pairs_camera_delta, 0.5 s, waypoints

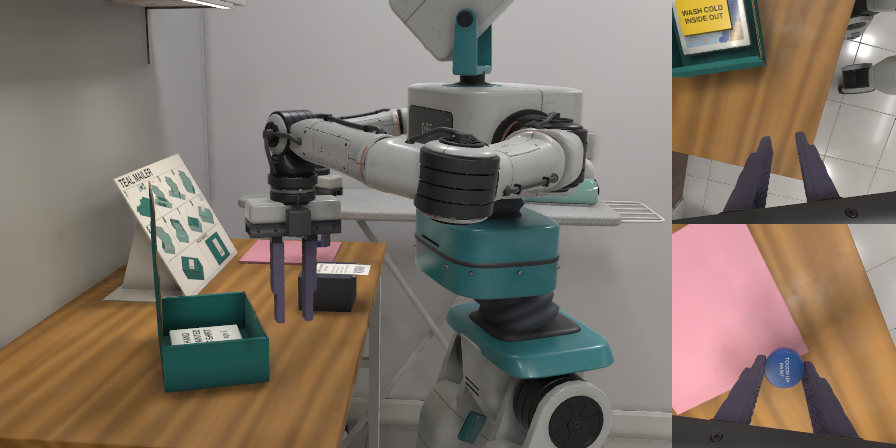R -46 40 1952, 0 98 21, 74 14 -65, 45. L -61 127 1134, 0 98 22, 96 -5 26, 30. Base. Camera 519, 0 -98 -21

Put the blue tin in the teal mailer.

R: position x=-10 y=-37 z=-111 rotation rx=-0.1 ry=-29.3 rz=-6.4 grip=-2 | L: position x=-1 y=+0 z=-1 | base forward=+0 left=+0 turn_left=+0.0
